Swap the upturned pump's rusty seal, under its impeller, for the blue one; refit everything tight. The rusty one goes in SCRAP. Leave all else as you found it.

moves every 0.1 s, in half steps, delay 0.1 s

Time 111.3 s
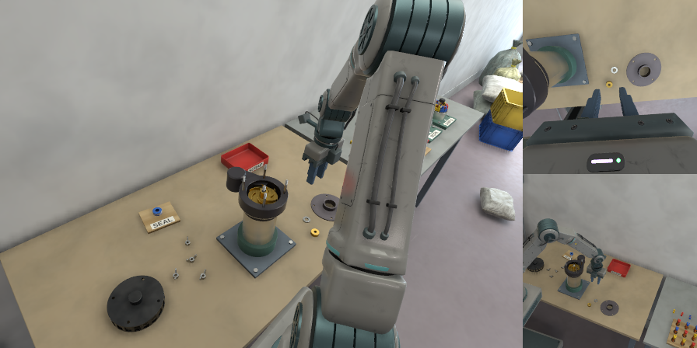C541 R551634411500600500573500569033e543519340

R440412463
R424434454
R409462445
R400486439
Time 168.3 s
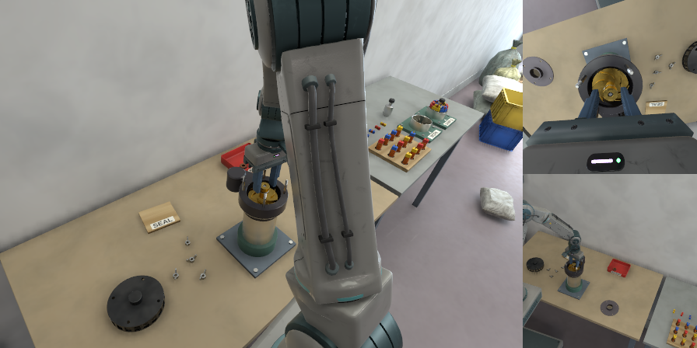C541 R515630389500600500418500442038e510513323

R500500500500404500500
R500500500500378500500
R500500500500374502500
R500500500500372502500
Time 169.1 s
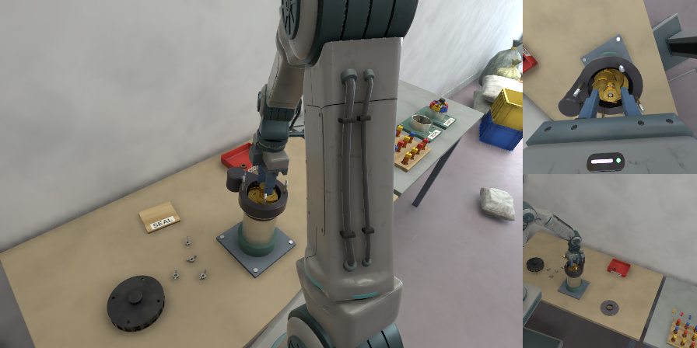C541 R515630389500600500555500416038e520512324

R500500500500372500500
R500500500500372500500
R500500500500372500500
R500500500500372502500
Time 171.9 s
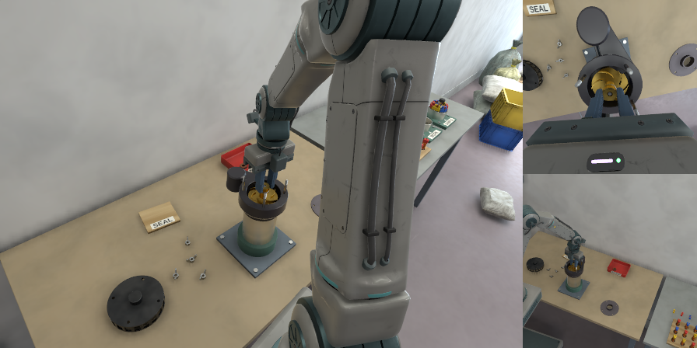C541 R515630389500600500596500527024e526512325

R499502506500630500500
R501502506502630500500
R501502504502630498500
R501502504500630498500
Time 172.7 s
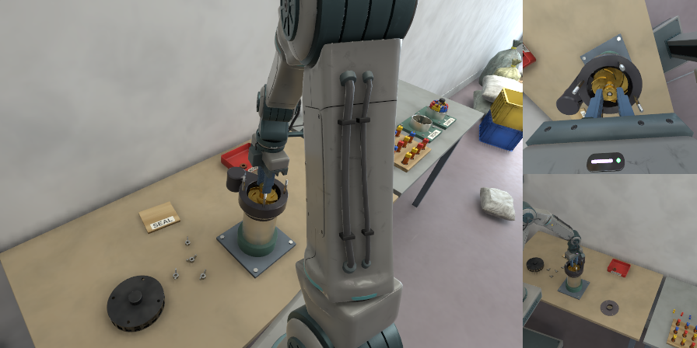C541 R515630389500600500506500400024e516512323

R504502503498630500500e478504500
R504502503498630500500
R504502501498622498500
R502502500498580500500
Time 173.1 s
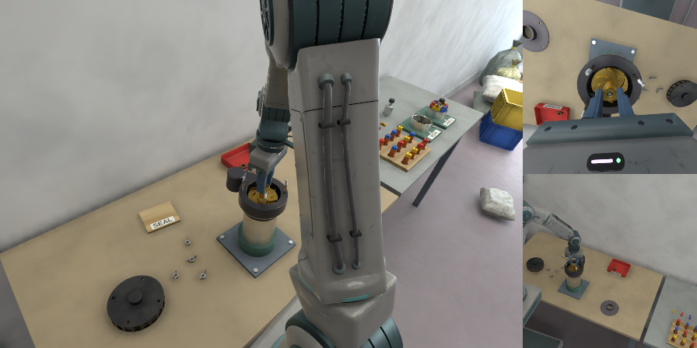C541 R515630389500600501434500425024e511513323

R502502500498534500500
hold
hold
R502502500500500500514
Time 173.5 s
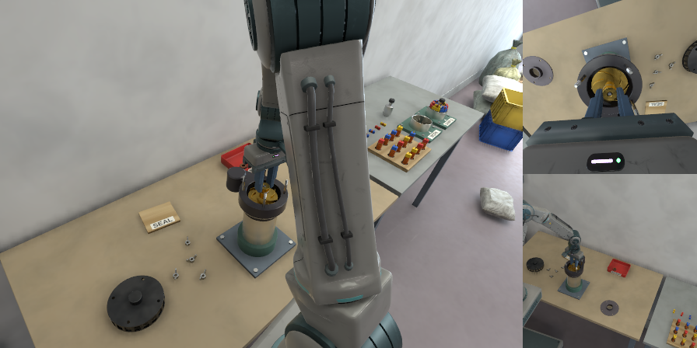C541 R515630389500600500417500444024e510514323

hold
hold
hold
R500498500500492500500
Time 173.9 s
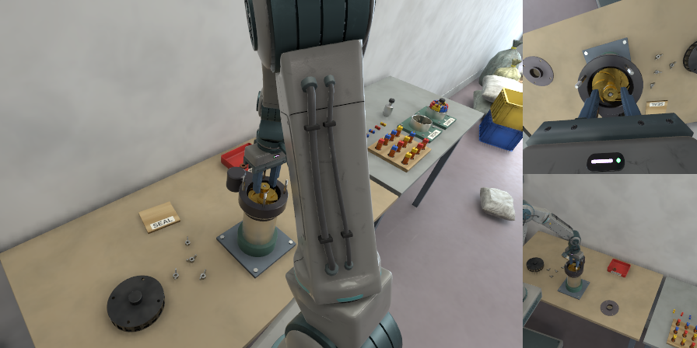C541 R515630390500600500417500444038e510514323

R500500500500450500500
R500500500500404500500
R502500500500378500500
R502498500500374500500
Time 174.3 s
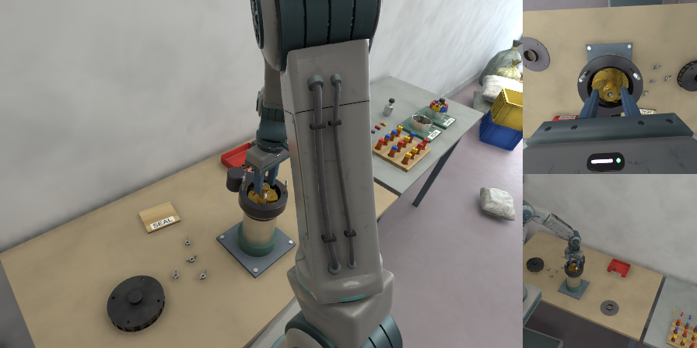C541 R515630389500600500449500414038e514513323

R500500500500372500500
R498500500500372502500
R500500500500372502500
R500500500500372500500
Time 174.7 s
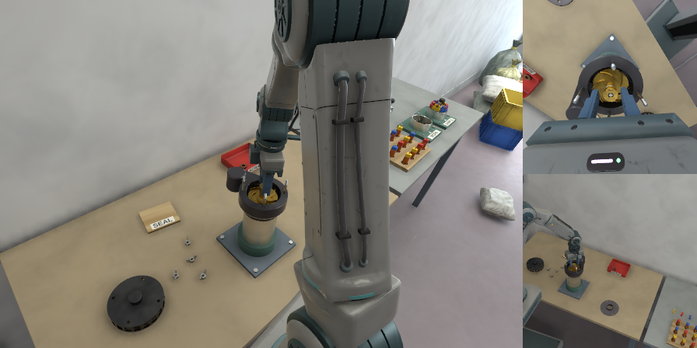C541 R515630389500600500535500406038e519512324

R500500500500372500500
R500500500500372500500
R502500500500372502500
R500500498500372500500
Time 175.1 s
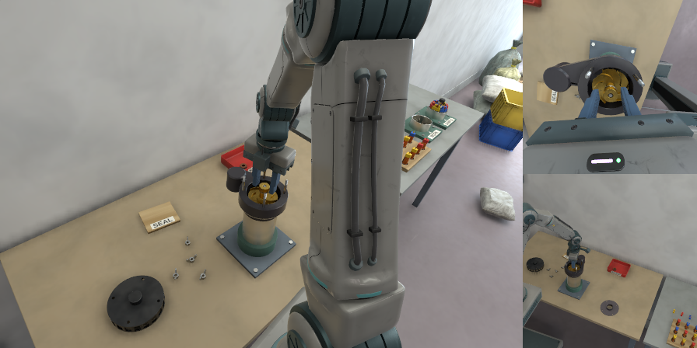C541 R515630390500600500598500479038e523512325

R500500498500372500500
R498500500500372500500
R500500500500372502500
R500500500500372502500
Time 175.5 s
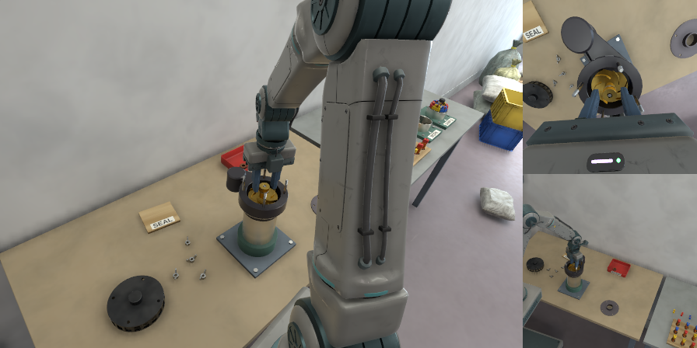C541 R515630389500600500584500554038e527512326

R500498500500372500500
R500498500502372500500e527500506
R500500500502372500500
R502502500500372502500
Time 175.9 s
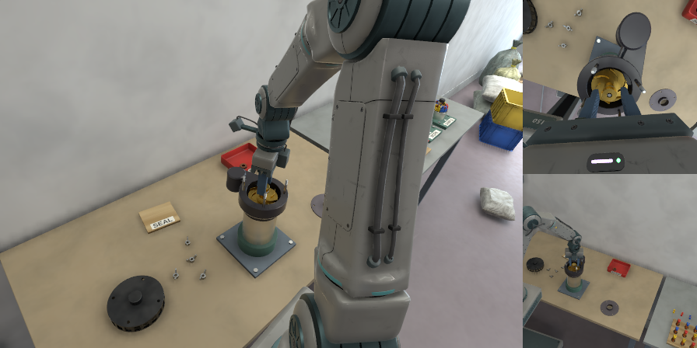C541 R515630389500600500511500599038e532512327

R500500500500372500500
R500500500500380500462
R500500498500422500500
R500500500500468500500
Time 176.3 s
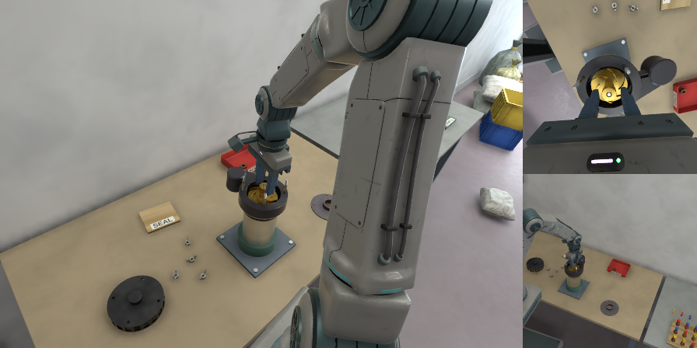C541 R515630389500600500432500574024e536512328

hold
R500500502500508500500
R500500500500550500500
R500500500500596500500
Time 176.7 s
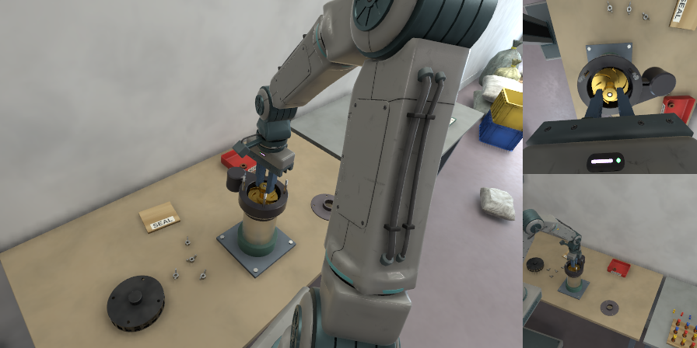C541 R515630389500600500431500572024e536512328

R500500502500624500500
R500500502500628500500
R500500502500628500500
R500500502500628500500
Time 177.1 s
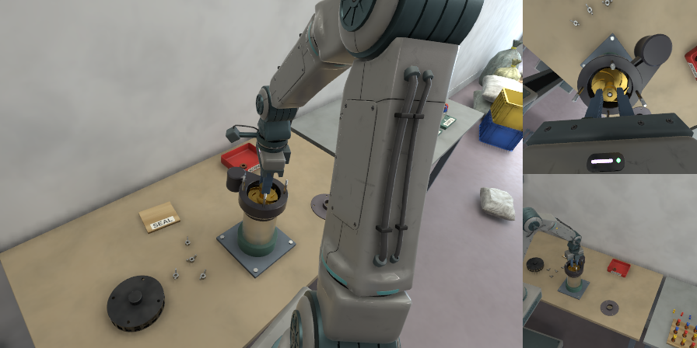C541 R515630389500600500507500600024e531512327

R500500502500628500500
R500500502498628500500
R500500502498628500500
R499500504498628500500
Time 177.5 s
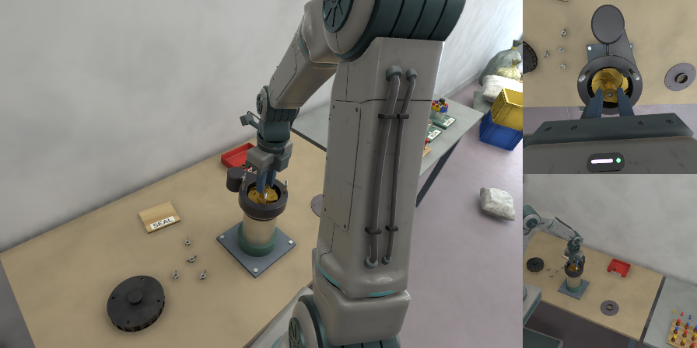C541 R515630389500600500582500557024e527512326

R499500504500628500500
R499500504500630498500
R501500504500630498500
R501500504500628498500
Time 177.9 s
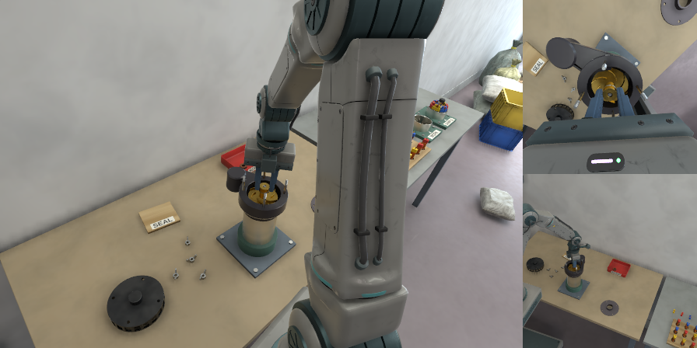C541 R515630389500600500596500471024e522512325

R501500504500628498500
R501500504500628498500e482502498
R502500502500628498500
R502500502498628500500
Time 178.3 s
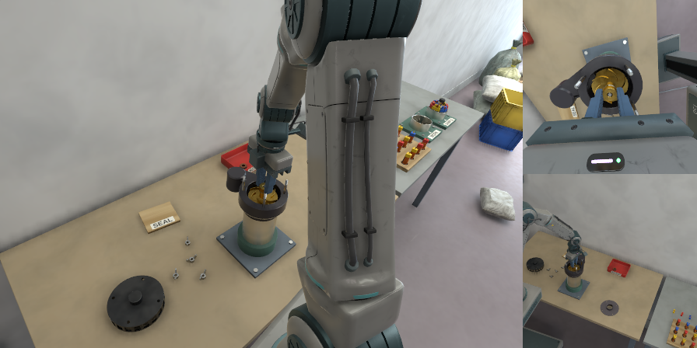C541 R515630389500600500538500407024e518512324

R502500502498628500500
R502500502498628500500
R502502502498628498500
R502502502498620498500
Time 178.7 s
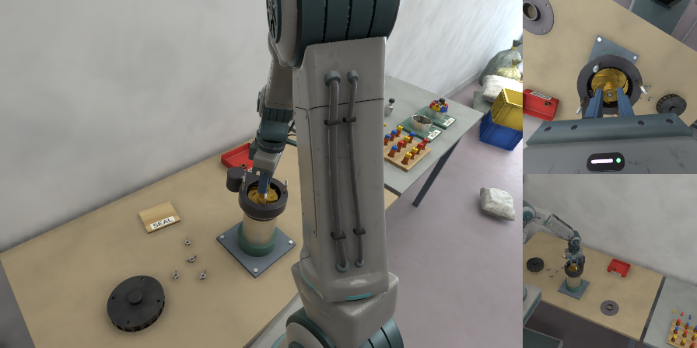C541 R515630389500600500442500418024e513513323

R502500502498580500500
R502500502500534500500
hold
hold
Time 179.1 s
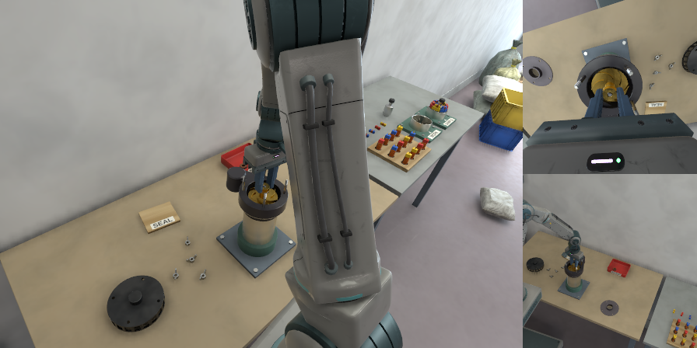C541 R515630389500600500417500444024e510514323

R502500502500500500514
hold
hold
R500500498500498500500
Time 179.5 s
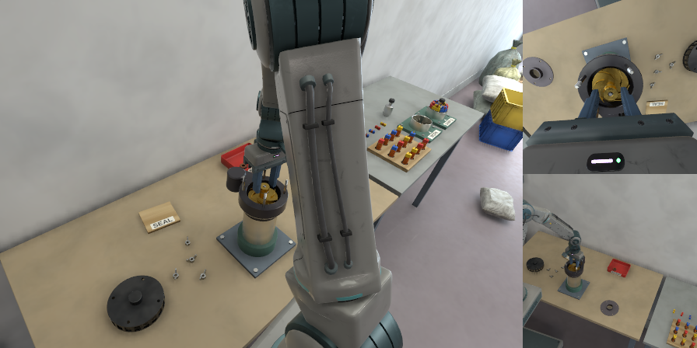C541 R515630390500600500417500444038e510514323

R500500498500490500500
R500500500500450500500
R500500500500404500500
R500500500500378500500
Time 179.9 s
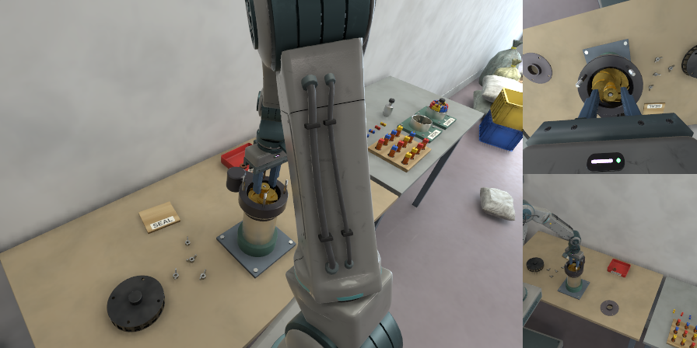C541 R515630390500600500440500420038e512513324

R500500500500372500500
R500500500500372502500
R500500500500372502500
R500500500502372502500
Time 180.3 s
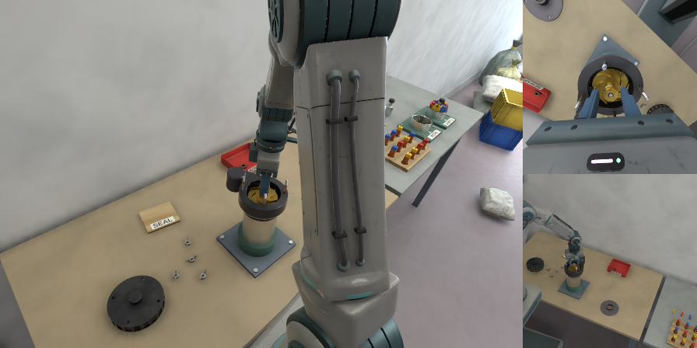C541 R515630389500600499513499401038e517512325

R500500500502372500500
R500500500500372500500
R500500500500372500500
R500500500500372500500
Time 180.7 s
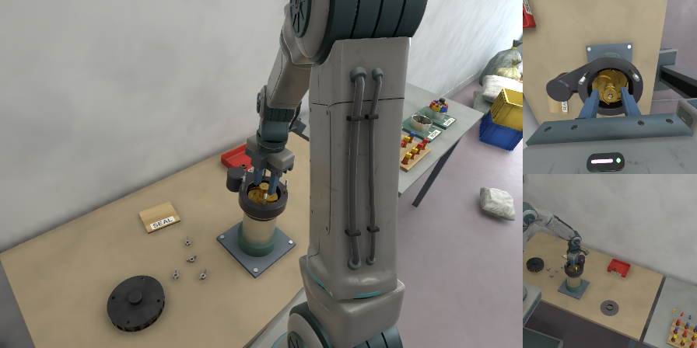C541 R515630390500600500591500458038e522512325

R500500498500372500500
R500500498500372500500
R500500500500372502500
R500500500500372502500
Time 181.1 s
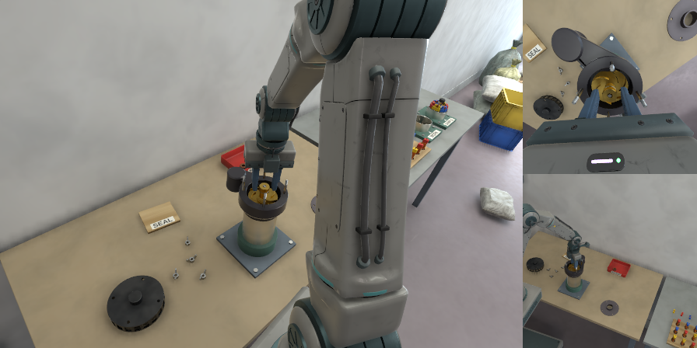C541 R515631389500600500590500544038e526512326

R500500500500372500500
R500500500502372500500
R500500500502372500500
R500498500500372500500
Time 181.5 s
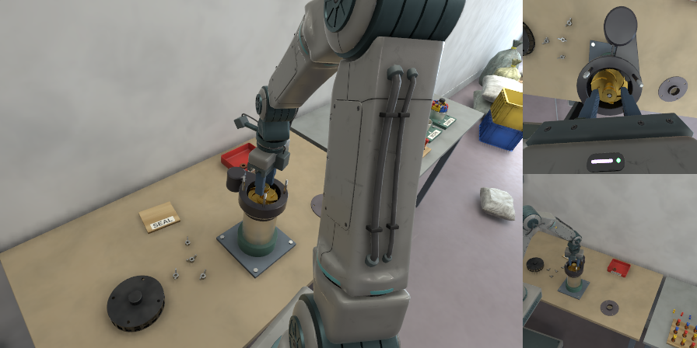C541 R515631389500600500532500595038e531512327

R500500500500372500500e529504506
R500500500500372500500
R502500498500380500462
R500498500500422500500
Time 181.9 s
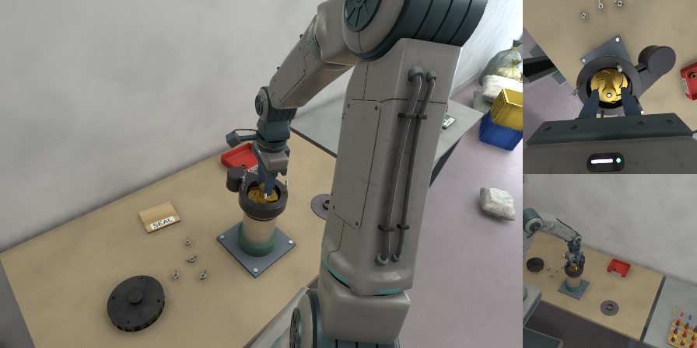C541 R515630389500600500447500585038e536512328

R500500500500468500500
hold
R500500500500508500500
R500500500500550500500
